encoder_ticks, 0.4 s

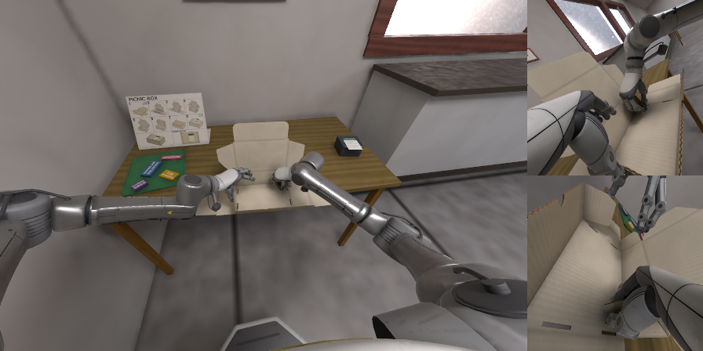R joints 29 36 -32 100 48 -63 -26, 668 -203 819, 23 -13 -96, 47 88 -1, 0, tips 17 40 133, 23 55 133, 6 54 134, -11 55 130. L joints 64 47 -94 103 -12 -20 90, 619 -17 899, 25 -33 -91, -55 73 -41, 104, tips 9 10 133, 25 -111 135, 6 -110 135, -11 -111 131. Torso joints 743. Base. Head -11 44. Camera 131 -13 1445, 70 -13 -70, -19 -98 0
2374,2457,1683,3191,2590,1326,1753,0,17,40,133,23,55,133,6,54,134,-11,55,130,2778,2579,982,3225,1916,1816,3077,104,9,10,133,25,-111,135,6,-110,135,-11,-111,131,743,0,0,2048,1926,2552

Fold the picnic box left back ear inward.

2370,2453,1676,3171,2587,1336,1741,0,19,57,127,23,48,130,6,53,133,-11,55,130,2853,2556,899,3240,2016,1709,3107,104,9,10,132,25,-113,134,6,-113,135,-11,-113,131,741,0,0,2048,1926,2552
